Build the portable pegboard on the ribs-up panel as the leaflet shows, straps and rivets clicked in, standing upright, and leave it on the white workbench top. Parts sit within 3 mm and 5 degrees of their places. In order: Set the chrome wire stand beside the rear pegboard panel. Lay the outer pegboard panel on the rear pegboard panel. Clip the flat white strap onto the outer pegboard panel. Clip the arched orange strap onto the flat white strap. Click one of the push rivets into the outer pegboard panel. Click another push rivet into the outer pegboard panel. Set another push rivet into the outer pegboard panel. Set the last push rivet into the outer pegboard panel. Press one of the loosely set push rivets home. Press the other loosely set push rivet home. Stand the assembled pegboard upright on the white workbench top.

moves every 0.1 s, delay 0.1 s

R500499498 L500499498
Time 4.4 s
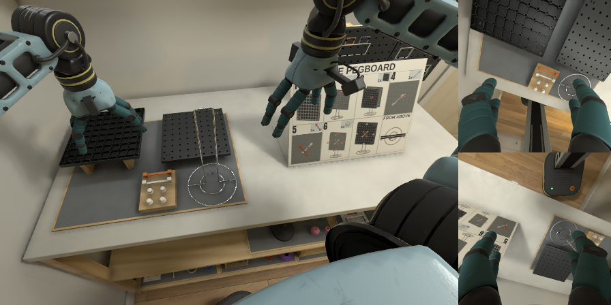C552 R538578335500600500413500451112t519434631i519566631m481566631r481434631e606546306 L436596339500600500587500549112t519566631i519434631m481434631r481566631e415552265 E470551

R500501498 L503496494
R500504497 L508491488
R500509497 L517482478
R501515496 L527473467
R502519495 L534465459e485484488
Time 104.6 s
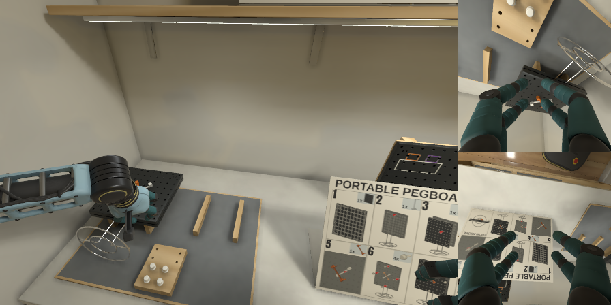C535 R582586287502594534400500505055t519464631i519535631m481536631r481464631e626544207 L444618349487590543404501471019t519518631i519482631m481482631r481518631e387557284 E521534

L511524469500474500500
L511529469500474500500
L511531470500474500500
L510533472500476500500e515533516
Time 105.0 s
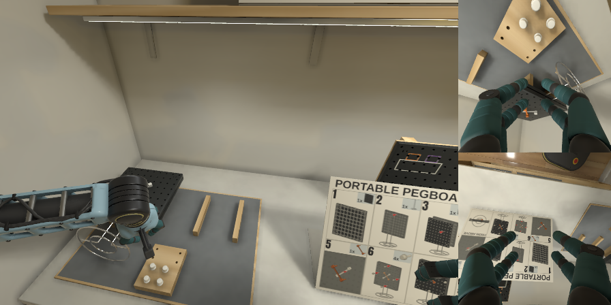C535 R582586287502594534400500505055t519464631i519535631m481536631r481464631e626544207 L447625340476590538416501446020t519518631i519482631m481482631r481518631e390566289 E521534

L509534476500479500500e514530513
L506531483500486500500
L503527490500492500500
L501519495
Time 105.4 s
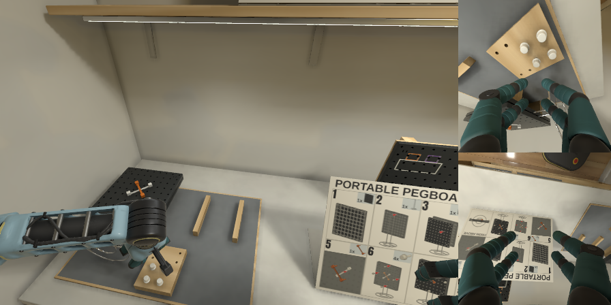C535 R582586287502594534400500505055t519464631i519535631m481536631r481464631e626544207 L450635333469589532429501430020t519518631i519482631m481482631r481518631e394575293 E521534

L500512497
L500506498
hold
hold
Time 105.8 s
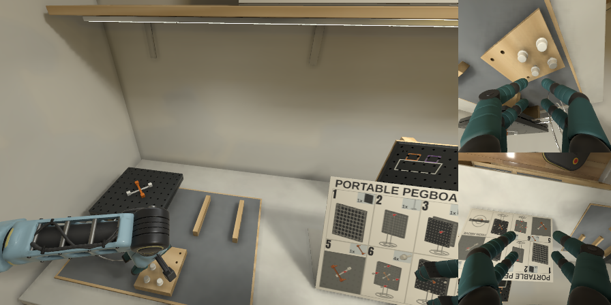C535 R582586287502594534400500505055t519464631i519535631m481536631r481464631e626544207 L450639332468590531430501428020t519518631i519482631m481482631r481518631e395578293 E521534

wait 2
L499503499
L499507500499499500500
L499512500
L499514499
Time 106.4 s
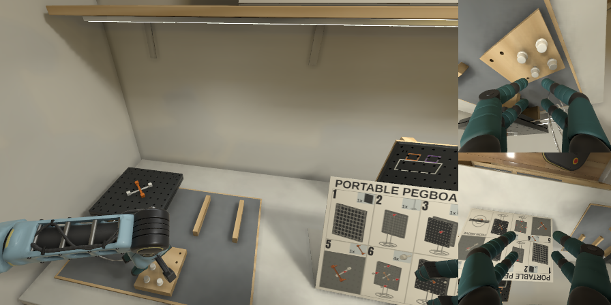C535 R582586287502594534400500505055t519464631i519535631m481536631r481464631e626544207 L450640332468590531430501428020t519518631i519482631m481482631r481518631e395578293 E521534

L499514499
L499511499
hold
hold
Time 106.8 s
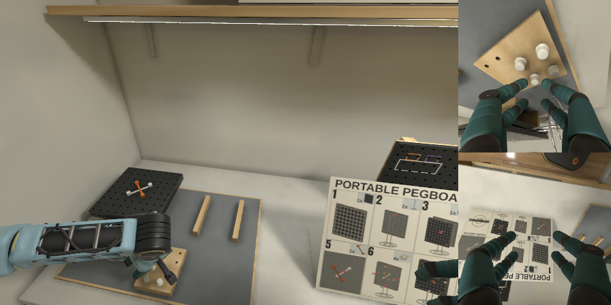C535 R582586287502594534400500505055t519464631i519535631m481536631r481464631e626544207 L449644332468590530431500428020t519518631i519482631m481482631r481518631e395580293 E521534

L500501499
Lt500495500i500506500m500505500r500495500
hold
Lt500494500i500506500m500506500r500494500
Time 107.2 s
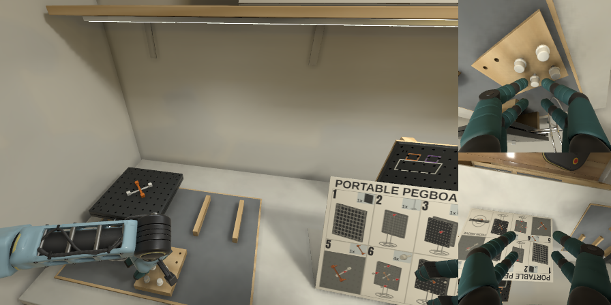C535 R582586287502594534400500505055t519464631i519535631m481536631r481464631e626544207 L449645332468590530431500428018t519517631i519483631m481483631r481518631e396580293 E521534

Lt500497500i500502500m500502500r500497500
Lt500495498i500508497m500507497r500493497
Lt500491496i500516493m500514494r500487494
Lt500488494i500520490m500518491r500483491
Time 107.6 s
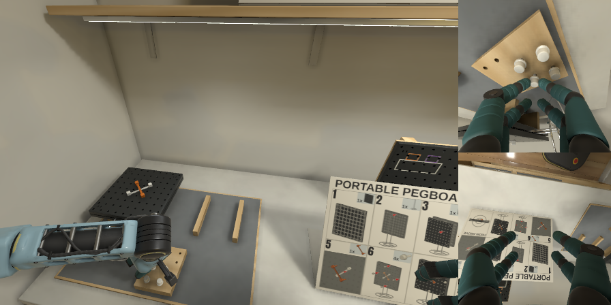C535 R582586287502594534400500505055t519464631i519535631m481536631r481464631e626544207 L449645332468590530431500428009t519512631i519487632m481489631r481512631e396580293 E521534

Lm500513493
Lt500488495i500520490m500512494r500487494
Lt500490496i500517492m500509496r500490496
Lt500494498i500512496m500504499r500496499
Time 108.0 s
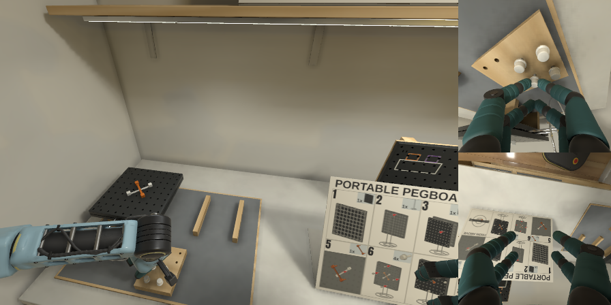C535 R582586287502594534400500505055t519464631i519535631m481536631r481464631e626544207 L449645332468590530431500428007t519511630i519488631m481495628r481506628e396580293 E521534

Lt500495498i500510496m500502499r500498499
hold
L500499499
L500495499t500494498
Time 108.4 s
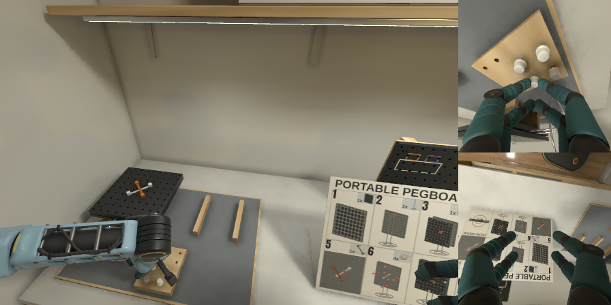C535 R582586287502594534400500505055t519464631i519535631m481536631r481464631e626544207 L449645332468590530431500428008t519512631i519488631m481494629r481507629e396580293 E521534

L500490499
L499482499
L499475500
L499466503
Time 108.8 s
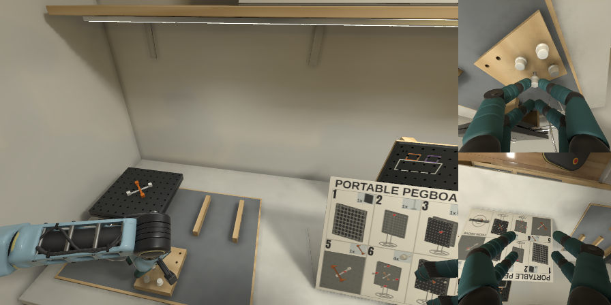C535 R582586287502594534400500505055t519464631i519535631m481536631r481464631e626544207 L450643332468590530431500428008t519512631i519488631m481494629r481507629e395579293 E521534

L498459508500502500500t500493498i500511496m500504499r500496499
L495455521500504500500t500492497i500513494m500506497r500494497
L491454534500507501500t500491496i500515493m500508496r500492496
L488456547500509501500t500490495i500517492m500510495r500490495
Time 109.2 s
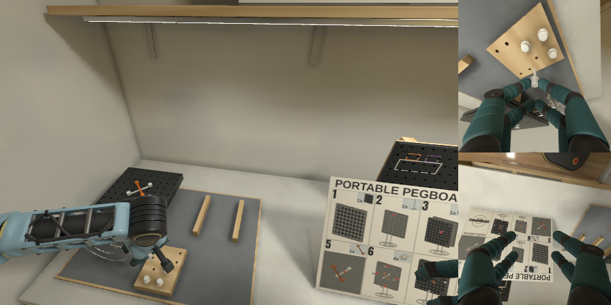C535 R582586287502594534400500505055t519464631i519535631m481536631r481464631e626544207 L449632335469590531430500429007t519512631i519488631m481494629r481507629e394575293 E521534

L487459555500510500500t500494498i500511496m500504499r500496499
L486465560500511500500
L485472563501512500500t500493498i500513495m500506498r500494498
L484482566501513500500t500491496i500515493m500508496r500492496
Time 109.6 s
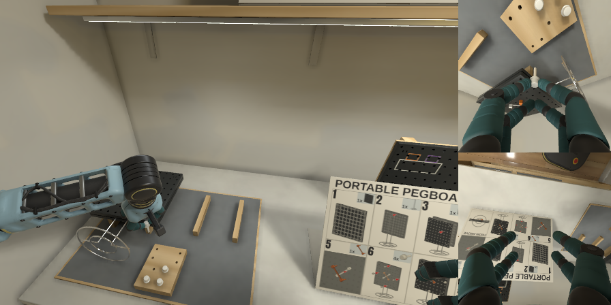C535 R582586287502594534400500505055t519464631i519535631m481536631r481464631e626544207 L446620350472590533423499436008t519512631i519488631m481494629r481507629e394572295 E521534

L484491568501514500500t500489495i500516492m500510495r500490495
L484497570501514500500t500488495i500518491m500511494r500489494
L484499570502514500500t500488495i500520490m500513493r500487493
L483500571502514500500
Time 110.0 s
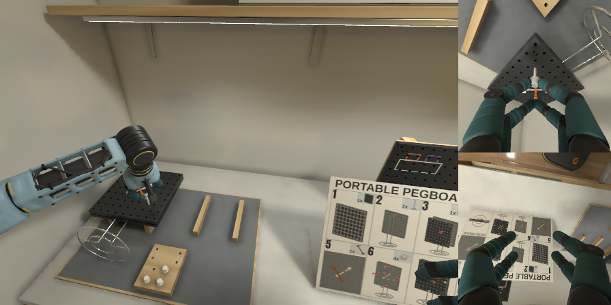C535 R582586287502594534400500505055t519464631i519535631m481536631r481464631e626544207 L441615371477590536415499447007t519511631i519489631m481495629r481506629e398574299 E521534

L483501570502514500500
L483501571502514501500
L484501570502514501500
L485501568502514501500
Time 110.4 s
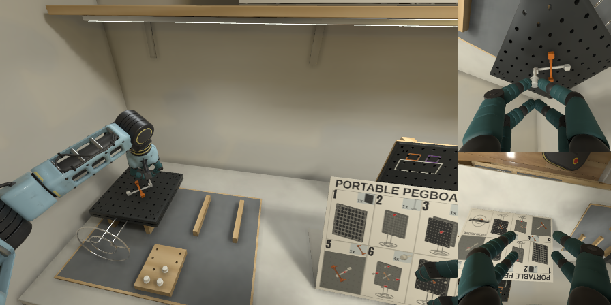C535 R582586287502594534400500505055t519464631i519535631m481536631r481464631e626544206 L436615393483591539408500460007t519511631i519489631m481495629r481506629e407578306 E521534

L486503562502513501500
L489505547502510501500
L493508531
L497509516
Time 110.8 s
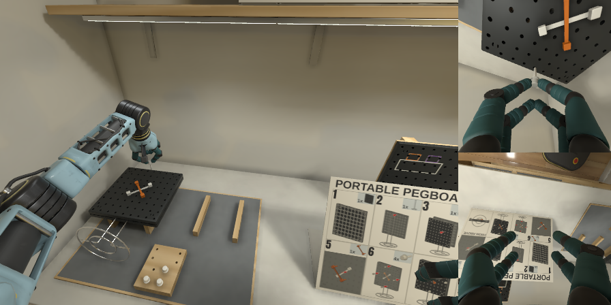C535 R582586287502594534400500505055t519464631i519535631m481536631r481464631e626544206 L432616412489591541404500473007t519511631i519489631m481495629r481506629e421576315 E521534

L498509507
L499508502
L500508500t500492497i500515494m500507497r500493497
L500507499t500495499i500510496m500502499r500498499
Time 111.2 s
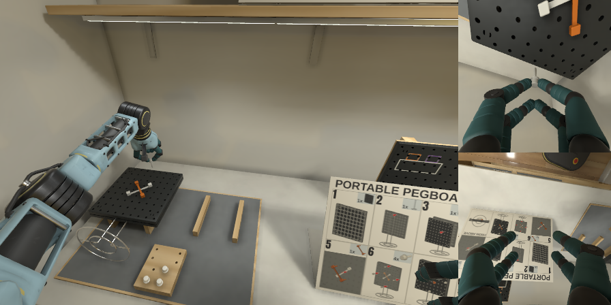C535 R582586286502594534400500505055t519464631i519535631m481536631r481464631e626544206 L431619417489590542403500475007t519511631i519489631m481495629r481506629e426575318 E521534

L500506499
L500505498t500494498
Li500510496
L500502498
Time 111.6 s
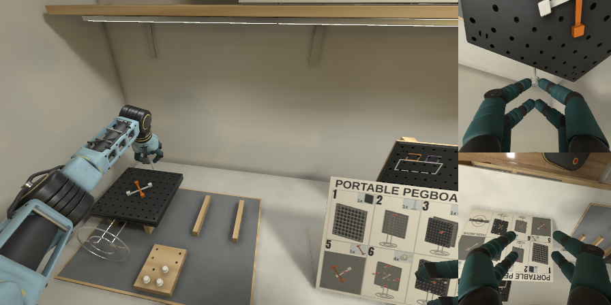C535 R582586286502594534400500505055t519464631i519535631m481536631r481464631e626544206 L431621417489590542403500475008t519512631i519488631m481494629r481507629e426576318 E521534

hold
hold
hold
hold
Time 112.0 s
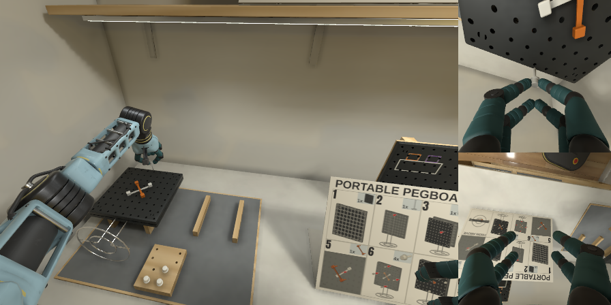C535 R582586286502594534400500505055t519464631i519535631m481536631r481464631e626544206 L431622417489590542403500475008t519512631i519488631m481494629r481507629e426576318 E521534

hold
hold
L500499498
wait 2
L501499497
L501500496
L501501495
L500502496500501500500
L500502497
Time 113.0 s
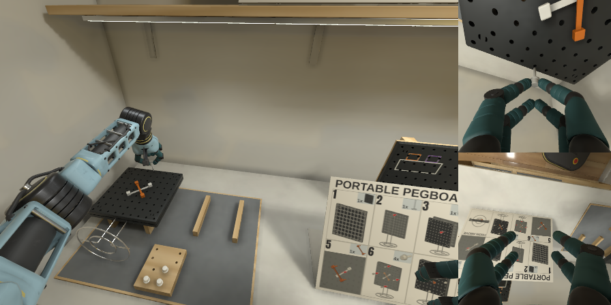C535 R582586286502594534400500505055t519464631i519535631m481536631r481464631e626544206 L431622416489590542403500475008t519512631i519488631m481494629r481507629e425577317 E521534

L500502498
L500503498
L500503498
L500503498
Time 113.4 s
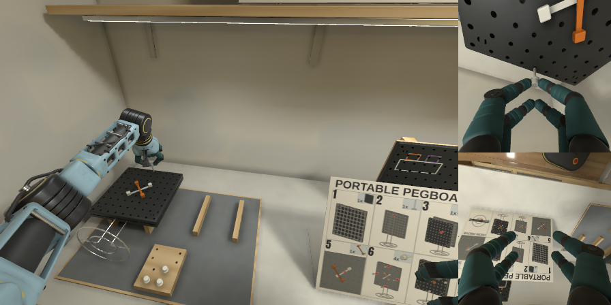C535 R582586287502594534400500505055t519464631i519535631m481536631r481464631e626544206 L431623416489590542403500476008t519512631i519488631m481494629r481507629e425577317 E521534

L500503498
hold
hold
hold
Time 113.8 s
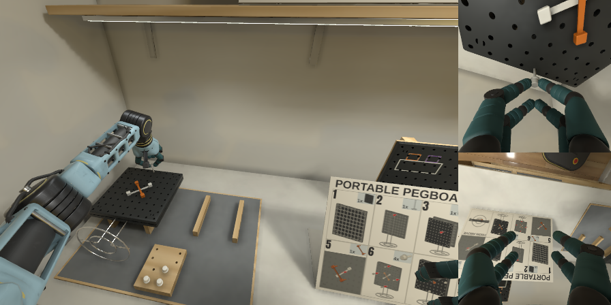C535 R582586287502594534400500505055t519464631i519535631m481536631r481464631e626544206 L431624416489590542403500476008t519512631i519488631m481494629r481507629e425578317 E521534

hold
L500500499
L500502499
L500504499
L500506498
L500507498
